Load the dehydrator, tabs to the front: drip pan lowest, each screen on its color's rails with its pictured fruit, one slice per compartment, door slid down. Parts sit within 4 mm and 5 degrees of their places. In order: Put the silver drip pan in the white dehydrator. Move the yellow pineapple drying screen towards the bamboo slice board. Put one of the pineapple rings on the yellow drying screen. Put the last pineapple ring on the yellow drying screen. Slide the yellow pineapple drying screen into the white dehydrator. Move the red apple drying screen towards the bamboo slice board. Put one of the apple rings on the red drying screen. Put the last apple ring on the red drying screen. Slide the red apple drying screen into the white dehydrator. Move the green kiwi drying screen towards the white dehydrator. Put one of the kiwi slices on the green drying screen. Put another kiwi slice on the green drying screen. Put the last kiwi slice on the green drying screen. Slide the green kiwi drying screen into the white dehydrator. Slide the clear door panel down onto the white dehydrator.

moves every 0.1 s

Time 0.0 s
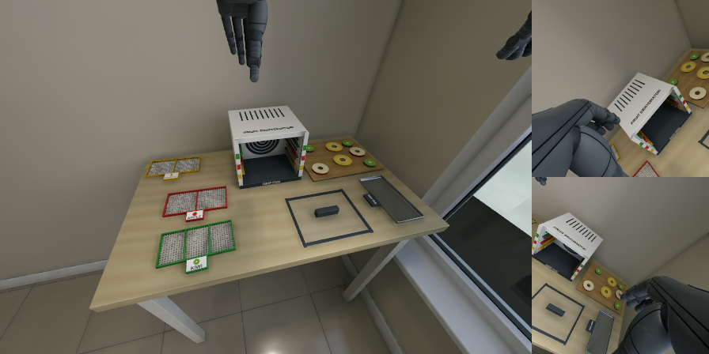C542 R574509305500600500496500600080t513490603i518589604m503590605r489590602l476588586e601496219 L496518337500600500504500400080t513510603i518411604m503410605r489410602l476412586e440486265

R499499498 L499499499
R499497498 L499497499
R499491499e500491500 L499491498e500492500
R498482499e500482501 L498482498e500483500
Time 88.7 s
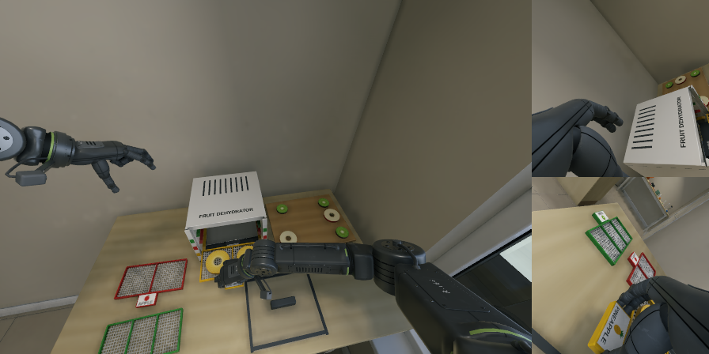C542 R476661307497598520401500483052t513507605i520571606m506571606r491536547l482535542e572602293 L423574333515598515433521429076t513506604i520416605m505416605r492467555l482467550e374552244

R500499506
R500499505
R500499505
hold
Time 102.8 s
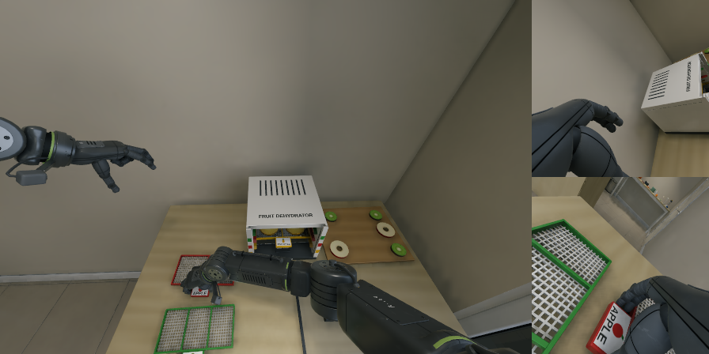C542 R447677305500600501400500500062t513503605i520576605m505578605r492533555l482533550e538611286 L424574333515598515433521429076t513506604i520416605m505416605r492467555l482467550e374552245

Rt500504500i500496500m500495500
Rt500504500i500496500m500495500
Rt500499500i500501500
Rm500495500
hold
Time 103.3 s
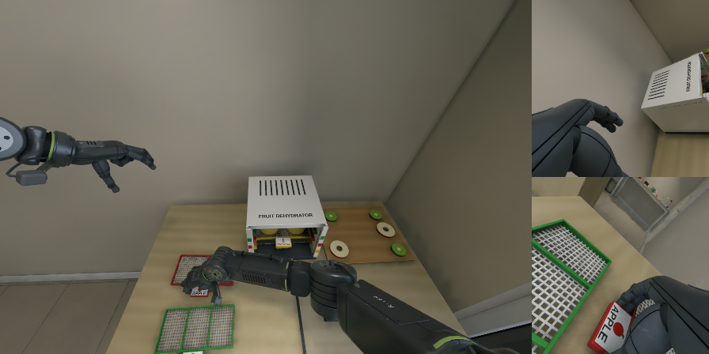C542 R447676305500600501400500500058t513504605i520574605m505575605r492533555l482533550e538611286 L424574333515598515433521429076t513506604i520416605m505416605r492467555l482467550e374552245

Rm500495500
Rm500495500
Rt500507500i500497500m500497500
Rt501520499i500491500m500491499r500501498l500500498
Rt502532495i499484499m500486498r500500497
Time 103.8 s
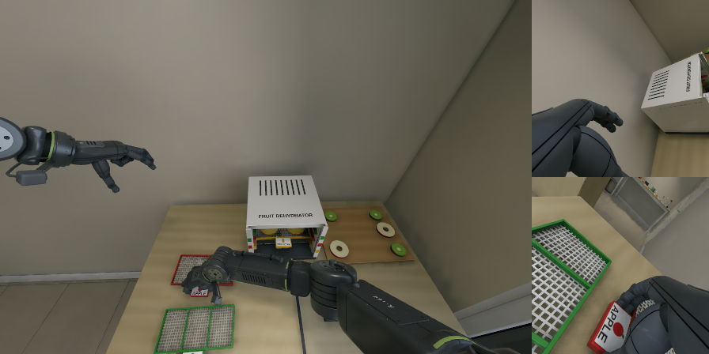C542 R447676305500600500400500500054t513506605i520573605m505573605r492534554l482533549e538610286 L424574333515598515433521429076t513506604i520416605m505416605r492467555l482467550e374552245

Rt502533494i499484499m499483497
Rt502534492i499482498m499482496r500500498l501500498
Rm499481496r500500498
Rr500500498l501500498
Rr500500498l500500498
hold
Rr500500498l500500498
R502499499
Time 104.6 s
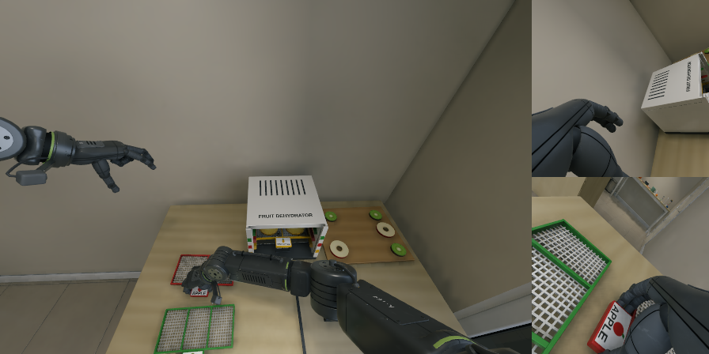C542 R447676305500600500400500500052t513508605i520572605m505572605r492533550l482533545e538610286 L424574333515598515433521429076t513506604i520416605m505416605r492467555l482467550e374552245

R502491498502500500500
R503482497505500500500
R508474489507503500500r500501499l500501499
R516473478507506499500
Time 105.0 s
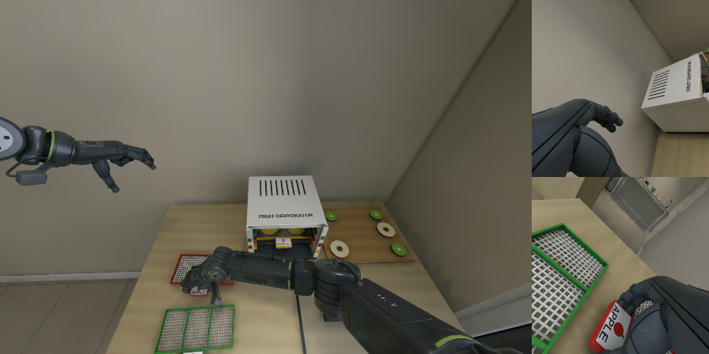C542 R448672304500600504400500501052t513507605i520572605m505572605r492534548l482533544e541610286 L424574333515598515433521429076t513506604i520416605m505416605r492467555l482467550e374552244

R529480462505513499500
R541489450503518500500
R555496448501522500500r499501499l500501500
R566499453500524501500
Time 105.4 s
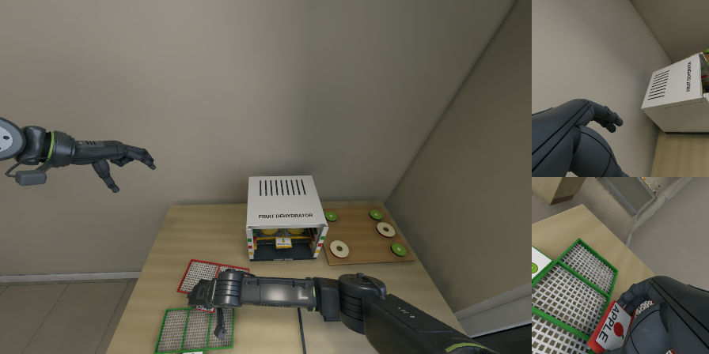C542 R459667291502600509402500518052t513507605i520572605m505572605r492534548l482534543e556618279 L424574333515598515433521429076t513506604i520416605m505416605r492467555l482467550e374552244

R575500468500525500500
R581500483500525500500e570504460
R584500495500525499500e571494465
R586501501500524499500
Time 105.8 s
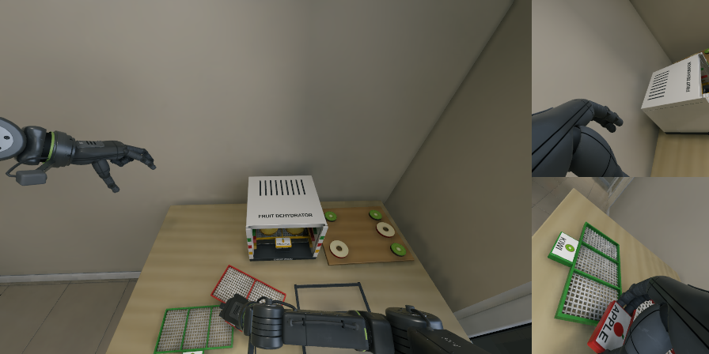C542 R484667284503600508411499545052t513507605i520572605m505572605r491535547l482535543e579621266 L423574333515598515433521429076t513506604i520416605m505416605r492467555l482467550e374552245

R586501503500523499500
R586501503500523499500
R587501503500523499500
R587501503500524499500e558459469
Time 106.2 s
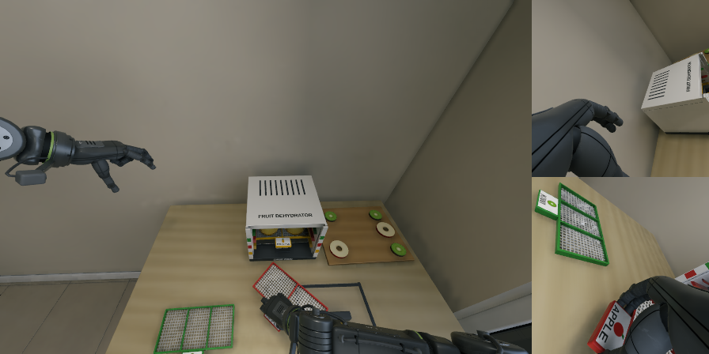C542 R512667285505600506426500567052t513507605i520572605m505572605r491535547l482535543e601613254 L423574333515598515433521429076t513506604i520416605m505416605r492467555l482467550e374552245

R587501503500523499500e554453472
R586500504500523499500e548449476
R586500504500523499500e543446478
R586500504500523500500e537444482
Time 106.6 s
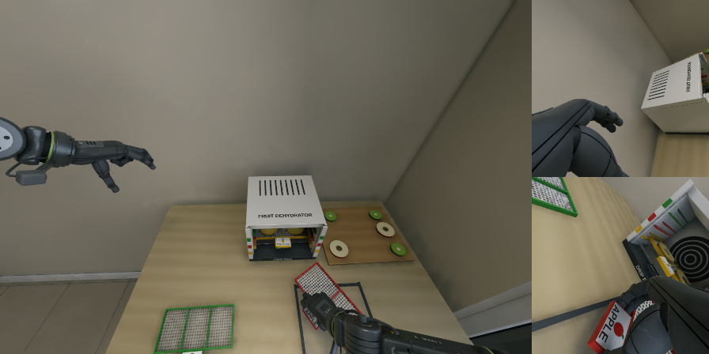C542 R540668287507600504446500584052t513507605i520572605m505572605r491535547l482535543e618597245 L423574334515598515433521429076t513506604i520416605m505416605r492467555l482467550e373552245

R586500503500523499500e531443487
R585500503500523499500
R585500503501523499500
R584500503501523500500
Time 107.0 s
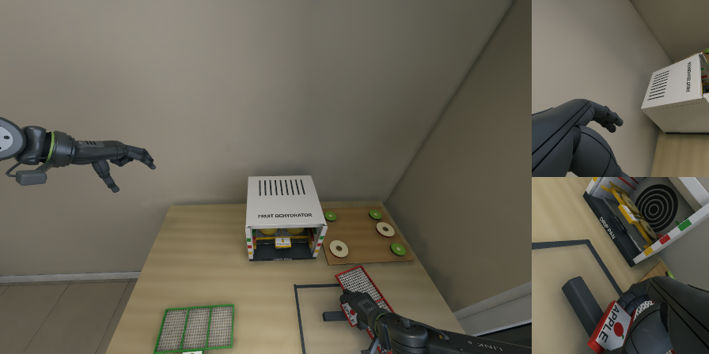C542 R565668288508600502467500594052t513507605i520572605m505572605r491535547l482535543e627578241 L423574334515598515433521429076t513506604i520416605m505416605r492467555l482467550e373552245

R579502503500522500500
R570505503500520501500
R552512502500515503500
R533518501500509505500
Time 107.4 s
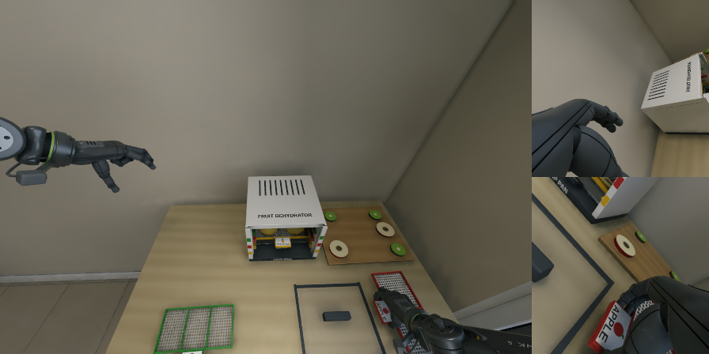C542 R592670290506600501492500600052t513507605i520572605m505572605r491535547l482535543e630567241 L423574334515598515433521429076t513506604i520416605m505416605r492467555l482467550e373552245

R516520500500504505500
R507518499500502505500
R502512499
hold
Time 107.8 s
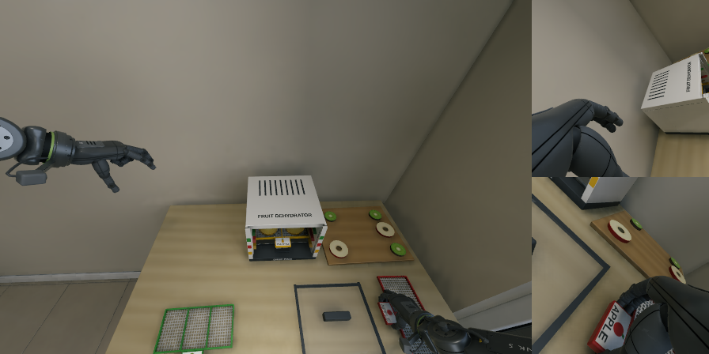C542 R596675290501600501496500600052t513507605i520572605m505572605r491535547l482535543e629570240 L423574334515598515432521429076t513506604i520416605m505416605r492467555l482467550e373552245

hold
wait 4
R499500499
hold
hold
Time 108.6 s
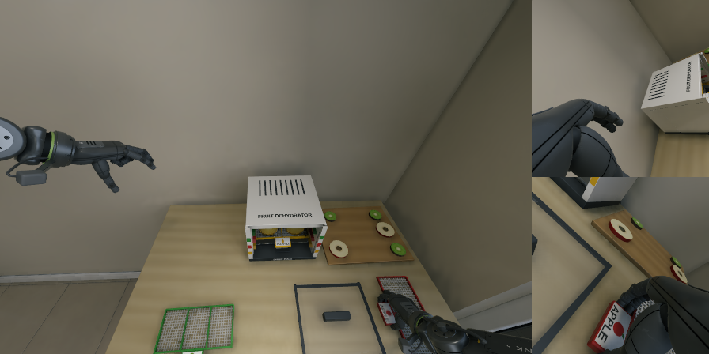C542 R596676290500600500497500600052t513507605i520572605m505572605r491535547l482535543e629571240 L423574334515598515433521429076t513506604i520416605m505416605r492467555l482467550e373552245

hold
Rt501526496i499487499m501486497r500501500
Rt500509500i500495500m500495500
Rt500499500i500501500m500501500r500499500
Rt500499500i500502500r500499500
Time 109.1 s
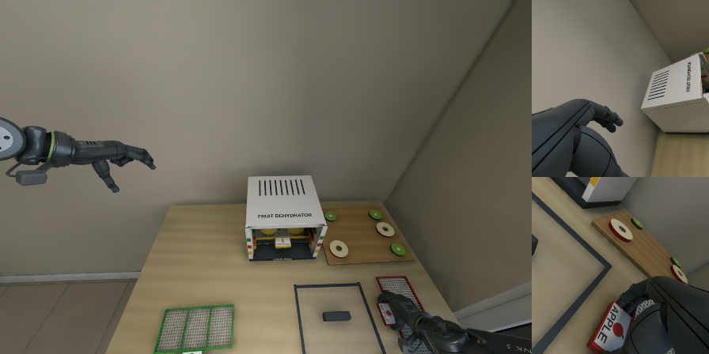C542 R596676290500600500497500600054t512505605i520572605m505572605r491535547l482535543e629571240 L423574334515598515433521429076t513506604i520416605m505416605r492467555l482467550e373552245

Rt500499500i500502500m499502500
Rt500499500i500502500m500502500
Rt500495499i500505500m500506500r500500501l500499501
Rt500490499i500511500m500511500l500499503
Rt500491500m500511500r500499505
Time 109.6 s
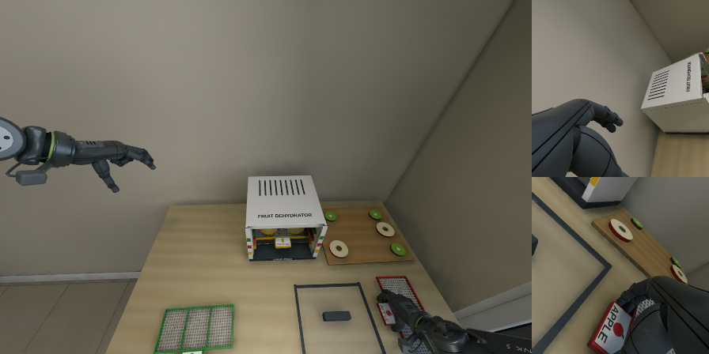C542 R596676290500600500497500600063t512502604i520577606m505577605r491535548l482534544e629571240 L423574334515598515433521429076t513506604i520416605m505416605r492467555l482467550e373552245

Ri500504500r500499504l501499505
Rt500499500i500499500m500502500
Rm500498500r500500502
Rr500500502
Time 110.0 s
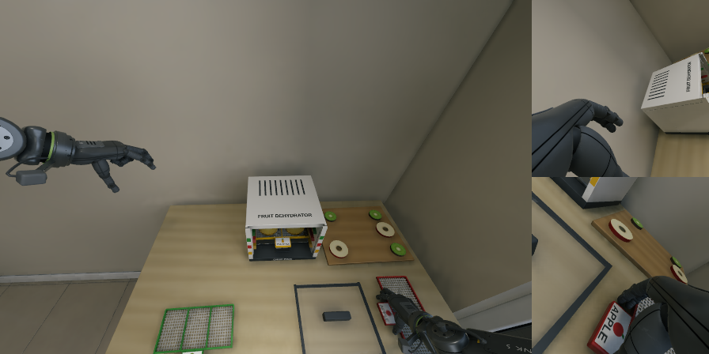C542 R596676290500600500497500600076t512495604i520583606m505584605r492534553l482533549e629571240 L423574334515598515433521429076t513506604i520416605m505416605r492467555l482467550e373552245

Rl500500501
Rr500500502
R500499499
R500497499
R500487499
R498476502
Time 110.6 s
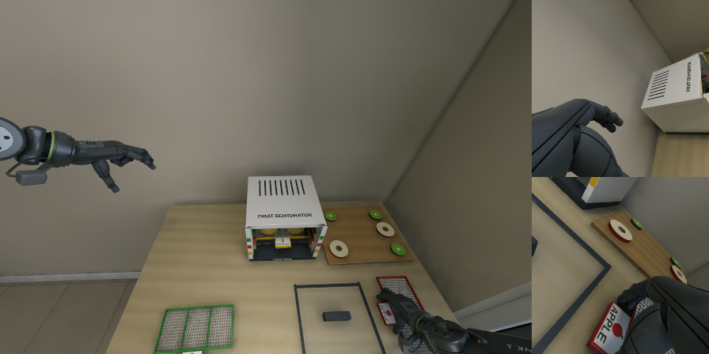C542 R596675290500600500497500600076t512495604i520583606m505584605r492534555l482533550e629570241 L423574334515598515433521429076t513506604i520416605m505416605r492467555l482467550e373552245

R492467516
R484465533
R475471553
R469480566
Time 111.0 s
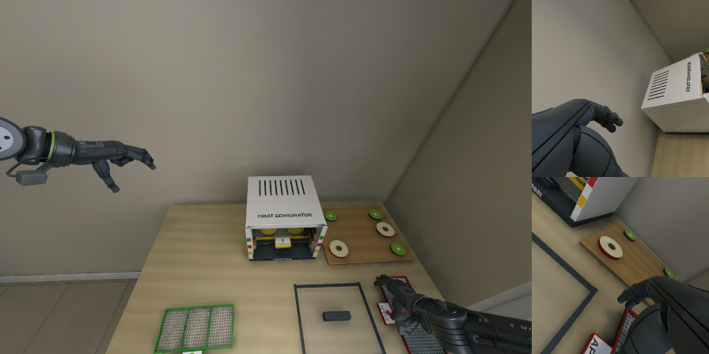C542 R592665299501600500497500600076t512495604i520583606m505584605r492534555l482533550e630565243 L423574334515598515433521429076t513506604i520416605m505416605r492467555l482467550e373552245

R465487575
R463490578
R463491576e475551538
R465492571
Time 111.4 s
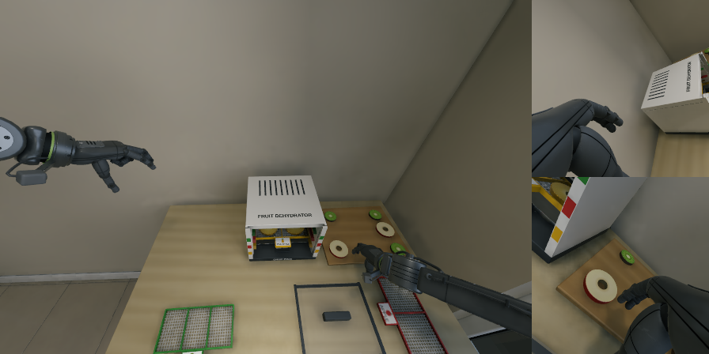C542 R580662324500600500497500600076t512495604i520583606m505584605r492534555l482533550e624582250 L423574334515598515432521429076t513506604i520416605m505416605r492467555l482467550e373552245

R471493557500499500500
R479495542
R488496524
hold
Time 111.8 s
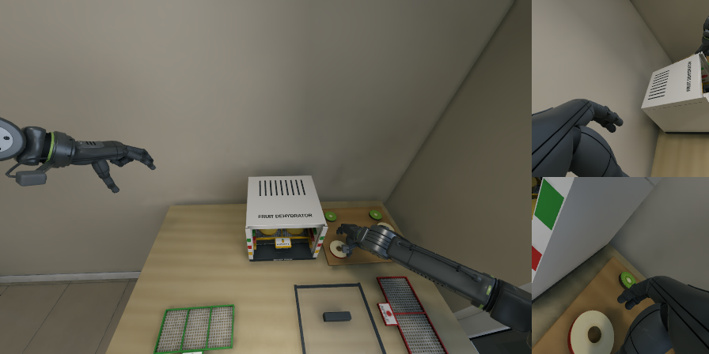C542 R572660339500600499496501600076t512495604i520583606m505584605r492534555l482533550e617591260 L423574333515598515433521429076t513506604i520416605m505416605r492467555l482467550e373552244

hold
hold
hold
hold
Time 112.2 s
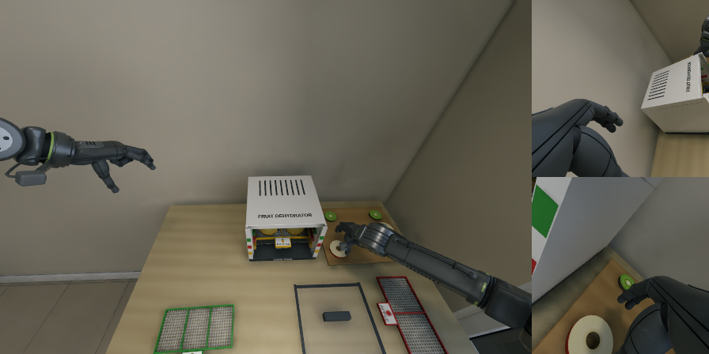C542 R571659341500600500496500600076t512495604i520583606m505584605r492534555l482533550e617591261 L423574333515598515433521429076t513506604i520416605m505416605r492467555l482467550e373552244

hold
R501511499t500498500i500503500m500502500
R501522498t500496500i500504499m500504500
R501530498
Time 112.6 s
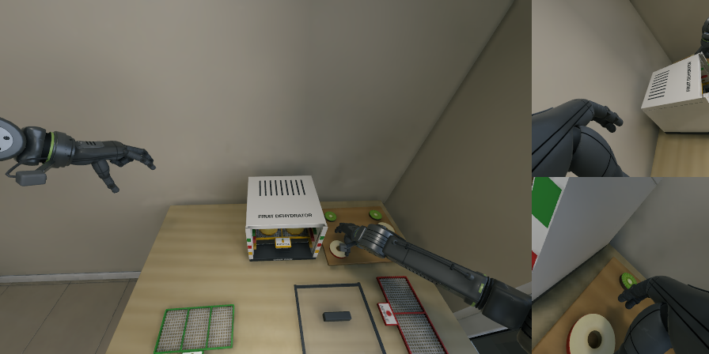C542 R572661341500600500496500600079t512494604i520585605m505585605r492534555l482533550e616593261 L423574333515598515433521429076t513506604i520416605m505416605r492467555l482467550e373552244

R500530498
R500526499
R500521499
R500514499
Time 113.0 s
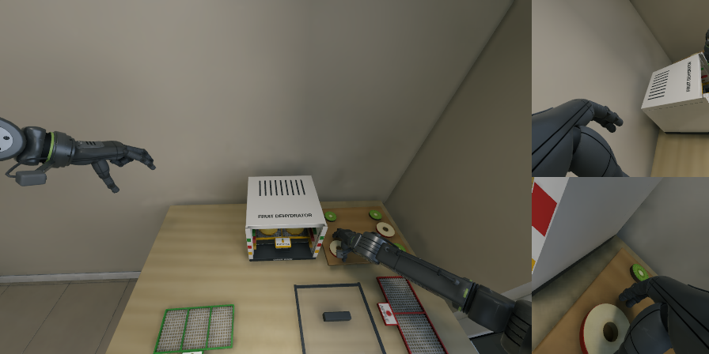C542 R572672341500600500496500600080t512491604i520587605m505588605r492534555l482533550e613597261 L423574333515598515433521429076t513506604i520416605m505416605r492467555l482467550e373552244

hold
hold
hold
Rt500506501i500495501m500497500
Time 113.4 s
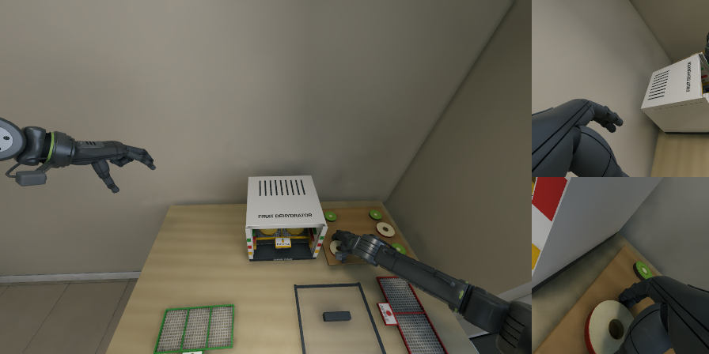C542 R572674341500600500496500600080t512491604i520587605m505588605r492534555l482533550e612598261 L423574333515598515433521429076t513506604i520416605m505416605r492467555l482467550e373552244

Rt500508501i500493501m500495500
Ri500493501
Rt500505500i500495500m500495500
Rt500504500i500496500m500495500
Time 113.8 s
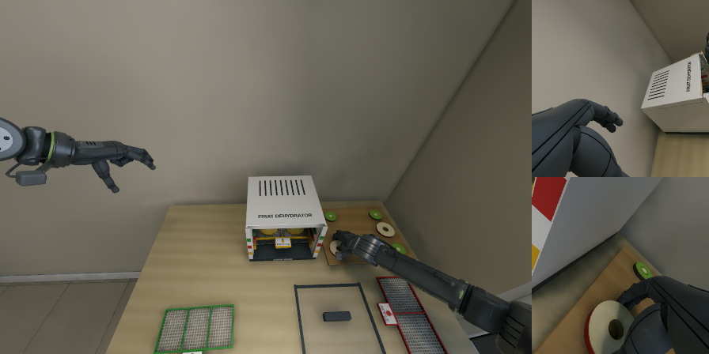C542 R572674341500600500496500600068t512500605i520579606m505583605r492534555l482533550e612598261 L423574333515598515433521429076t513506604i520416605m505416605r492467555l482467550e373552244

Rt500504500i500497500m500495500
Rt500499500i500501500m500495500
Rm500495500
Rm500495500
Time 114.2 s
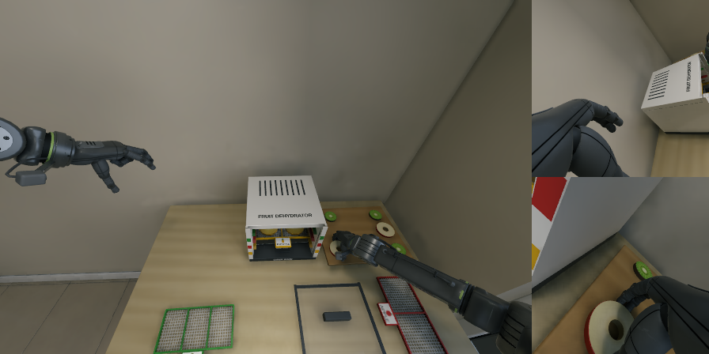C542 R572674341500600500496500600067t512499604i520580605m505578605r492534555l482533550e612598261 L423574333515598515433521429076t513506604i520416605m505416605r492467555l482467550e373552244

Rm500495500
Rt500502500m500499500
Rt500506501i500498500m500499500r500500499l500500499
R500498499r500500498l500500498
R501487498500501501500m500498500
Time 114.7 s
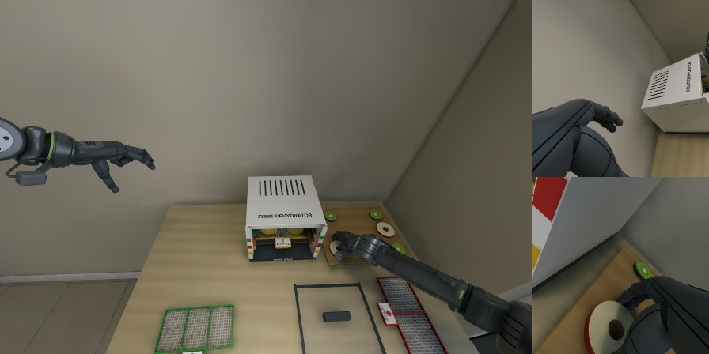C542 R572673341500600500496500600065t513501605i520578605m505577605r492534554l482533548e612598261 L423574333515598515433521429076t513506604i520416605m505416605r492467555l482467550e373552244

R505475495500503501500t500504500i500499500m500496500r500500498l501500498
R518471483500510500500r500501498
R532474469500517500500l500501498
R545483456500525500500e527469470
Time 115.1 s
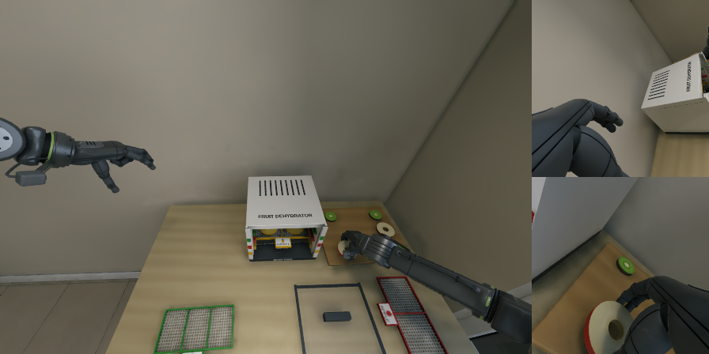C542 R578665335500600500509500600064t513500605i520578605m505577605r492534552l482534546e618593257 L423574333515598515433521429076t513506604i520416605m505416605r492467555l482467550e373552244

R553491449500529500500
R558497445500532500500
R559499445500533500500t500505500i500498500r500500499
R558500445500533500500
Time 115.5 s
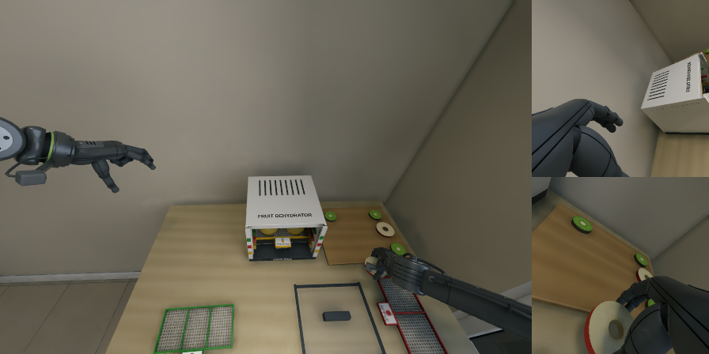C542 R597663318499600500543500590064t513501604i520578605m505577605r492534551l482534546e626581247 L423574333515598515433521429076t513506604i520416605m505416605r492467555l482467550e373552245

R555502448500531500500
R545511457499525499500
R534520468499518499500
R520526480499511499500
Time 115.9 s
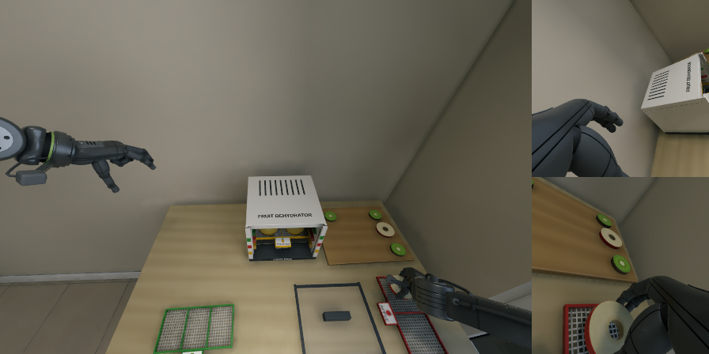C542 R611667305500600500566500575064t513501604i520578605m505577605r492534551l482534546e629572243 L423574334515598515433521429076t513506604i520416605m505416605r492467555l482467550e373552245

R510525490
R503518496
R501509498500501500500
hold
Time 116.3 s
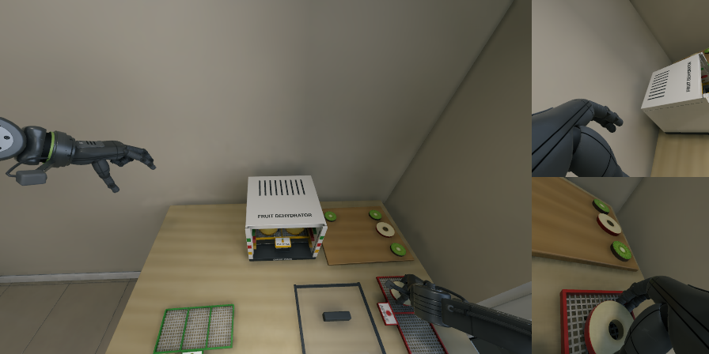C542 R612673303500600500568500573064t513501604i520578605m505577605r492534551l482534546e628576242 L423574334515598515432521429076t513506604i520416605m505416605r492467555l482467550e373552245

hold
hold
R499502500
R499504500
R499506500
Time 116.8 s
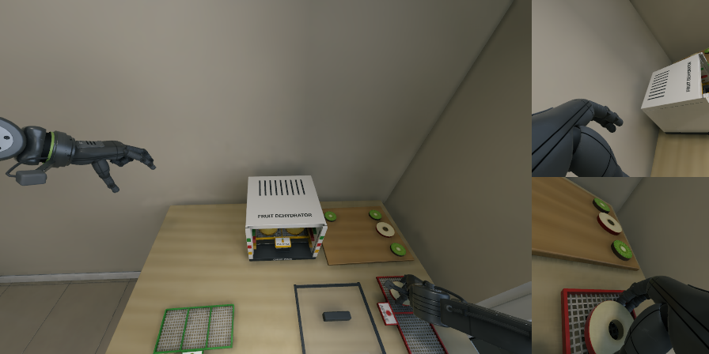C542 R612674304500600500568500573064t513501604i520578605m505577605r492534551l482534546e627577242 L423574334515598515433521429076t513506604i520416605m505416605r492467555l482467550e373552245

R499506500t499505501
hold
R500502499
hold
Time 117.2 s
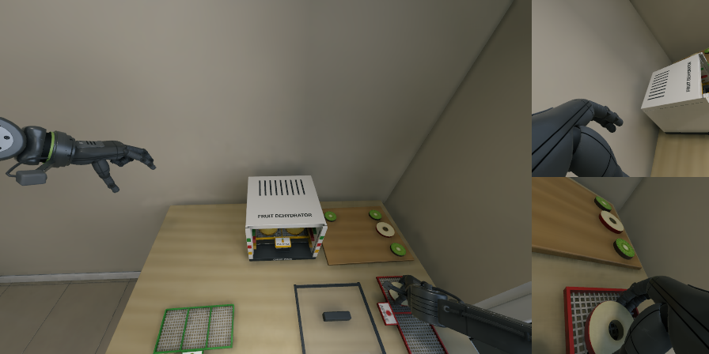C542 R612675304500600500568500573064t512501605i520577605m505577605r492534551l482534546e627579242 L423574334515598515433521429076t513506604i520416605m505416605r492467555l482467550e373552245

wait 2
Rt500503500
Rt500501500i500499500m500499500
Rt500499500i500501500m500501500
Rt500499500i500502500m500502500
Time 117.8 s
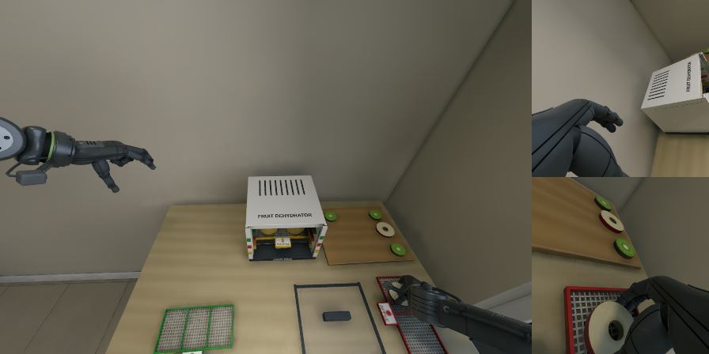C542 R612676304500600500568500573066t512499605i520578605m505577605r492534551l482534546e627579242 L423574334515598515433521429076t513506604i520416605m505416605r492467555l482467550e373552245

Rt500498500i500503500m500502500
Rt500498500i500503500m500503500
Rt500495500i500506500m500507500r500500501l500500501
Rm500507500r500500502l500499502
Rt501497500i500504500r500500503
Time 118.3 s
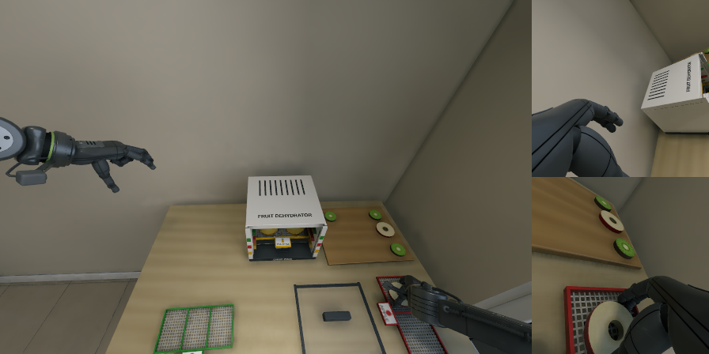C542 R612676304500600500568500573078t512494604i520585605m505585605r492534552l482534547e627579242 L423574334515598515433521429076t513506604i520416605m505416605r492467555l482467550e373552245

Rt501499500r500500502l501499502
Rr500500502l501499502
Rt500499500r500500502l500500501
R500499499l500500501
Rl500500501
R500497499
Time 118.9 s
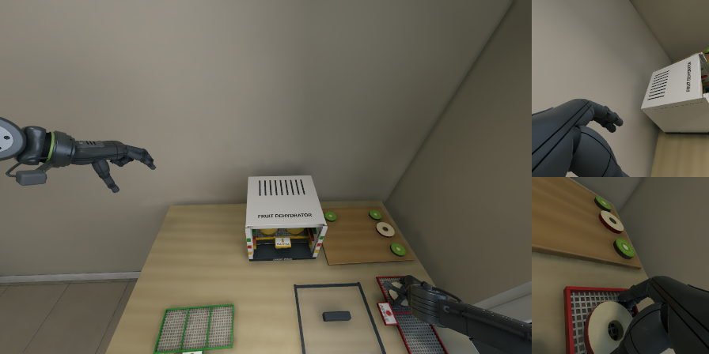C542 R612675304500600500568500573080t513493604i520586605m505586605r492534555l482533550e627579242 L423574334515598515433521429076t513506604i520416605m505416605r492467555l482467550e373552245

R500489500
R501479502
R504470514500499500500
R508467528
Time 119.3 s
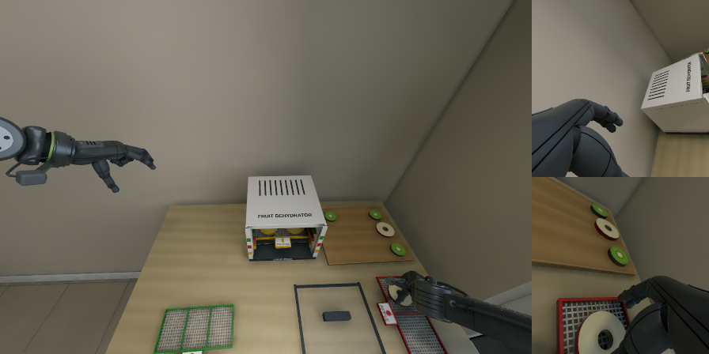C542 R612670305500600500568500573080t513492604i520586605m505586605r492534555l482533550e628575242 L423574334515598515433521429076t513506604i520416605m505416605r492467555l482467550e373552245

R512473547500498500500
R516482562500497500500
R518489571500496500500
R519491575501496500500e483534531
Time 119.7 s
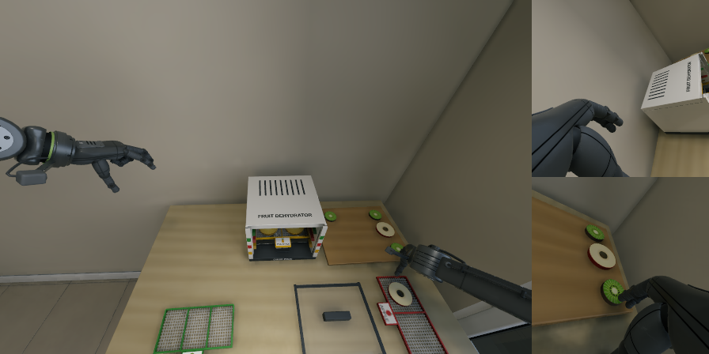C542 R618663326500600499566501575080t513492604i520586605m505586605r492534555l482533550e627578247 L423574334515598515433521429076t513506604i520416605m505416605r492467555l482467550e373552245

R519492575501497500500
R518492575501497500500
R517493570501497500500
R515493563501497499500
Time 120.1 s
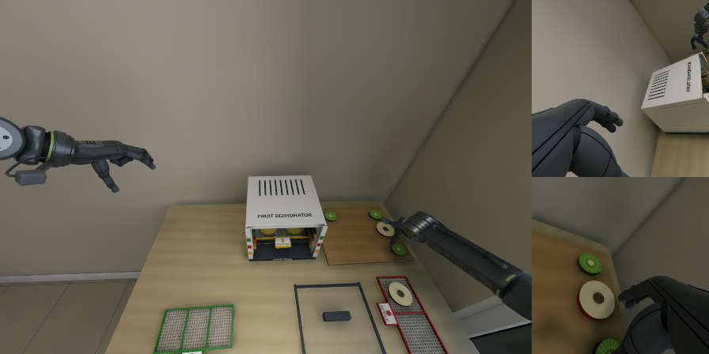C542 R623661348499600499563501577080t513492604i520586605m505586605r492534555l482533550e619588260 L423574333515598515433521429076t513506604i520416605m505416605r492467555l482467550e373552244

R512495550501497499500
R508496537
R505498521
hold
